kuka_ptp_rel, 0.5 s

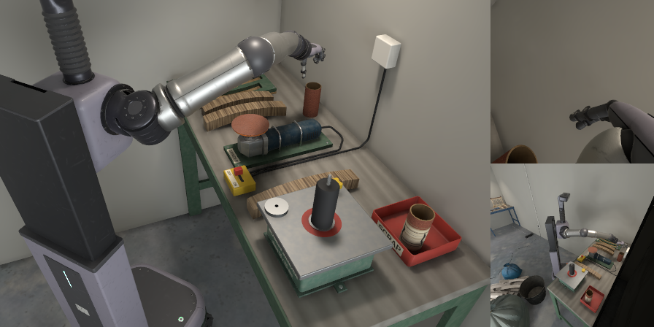R joints 123 40 34 68 75 27 -117, 703 -337 197, 33 -9 -94, 90 -26 34, 81, tips 13 -8 104, 20 87 105, 5 86 105, -8 34 55. Torso joints 754. Base. Camera -496 -707 803, 68 35 -64, 46 -89 0

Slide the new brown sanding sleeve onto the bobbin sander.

PTP_REL {A1 -9.39, A2 -2.90, A3 -0.29, A4 -6.26, A5 -7.18, A6 -5.28, A7 9.20}
GRIP(80.3)
